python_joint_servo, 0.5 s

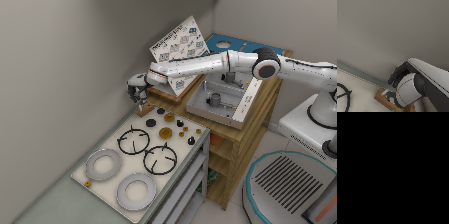R joints -51 64 35 -52 59 41, 692 629 108, 12 2 -99, 98 17 12, 22, tips 21 44 177, 33 88 178, 9 88 178, -14 57 94, -31 56 85. Torso joints 494. Base. Camera -181 983 942, 61 -36 -71, -58 -81 -8
arm.servo_j([-0.885, 1.125, 0.608, -0.907, 1.034, 0.716])
arm.gripper.move(0.022)
arm.move_thumb(0.021, 0.044, 0.177)
arm.move_index(0.033, 0.088, 0.178)
arm.move_middle(0.009, 0.088, 0.178)
arm.move_ring(-0.014, 0.057, 0.094)
arm.move_little(-0.031, 0.056, 0.085)
torso.move(0.494)
base.move(0.000, 0.000, 0.000)

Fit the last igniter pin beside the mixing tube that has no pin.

arm.servo_j([-0.887, 1.140, 0.646, -0.927, 0.983, 0.780])
arm.move_ring(-0.014, 0.058, 0.094)
arm.move_little(-0.030, 0.056, 0.084)
